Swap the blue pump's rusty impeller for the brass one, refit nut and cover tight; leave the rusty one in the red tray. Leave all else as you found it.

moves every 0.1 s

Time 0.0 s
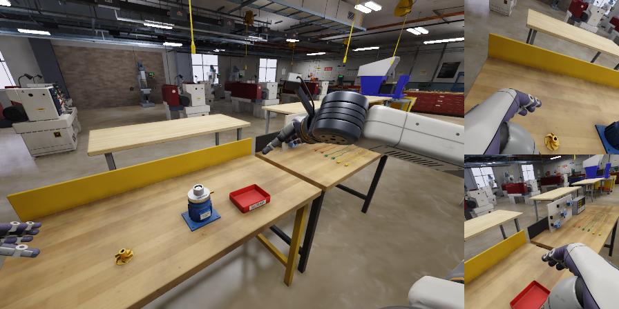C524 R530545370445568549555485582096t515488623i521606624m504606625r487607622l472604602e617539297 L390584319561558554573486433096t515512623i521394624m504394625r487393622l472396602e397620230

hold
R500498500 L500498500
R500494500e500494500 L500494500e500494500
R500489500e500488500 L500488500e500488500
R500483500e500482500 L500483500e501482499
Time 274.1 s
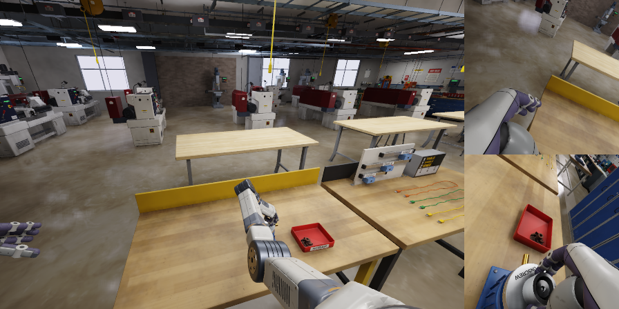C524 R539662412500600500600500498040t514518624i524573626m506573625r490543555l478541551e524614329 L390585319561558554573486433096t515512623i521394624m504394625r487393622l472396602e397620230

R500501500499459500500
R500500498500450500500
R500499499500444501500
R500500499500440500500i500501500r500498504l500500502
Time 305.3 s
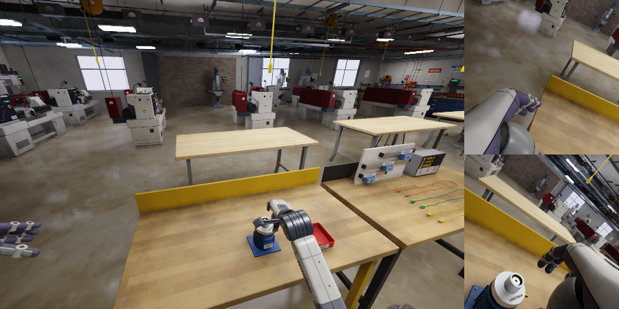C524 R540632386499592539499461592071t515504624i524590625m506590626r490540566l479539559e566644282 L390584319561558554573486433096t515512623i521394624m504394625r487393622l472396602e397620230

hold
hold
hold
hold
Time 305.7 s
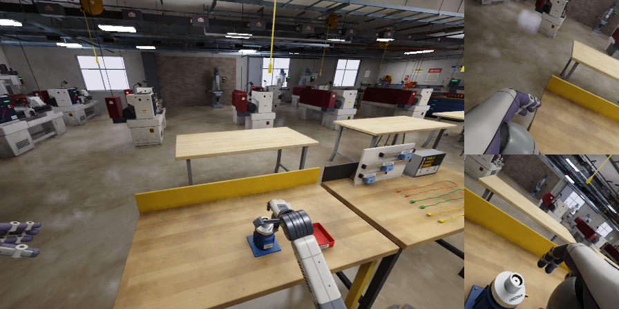C524 R540632386499592538499462592071t515504624i524590625m506590626r490540566l479539559e566644282 L390584319561558554573486433096t515512623i521394624m504394625r487393622l472396602e397620230

done
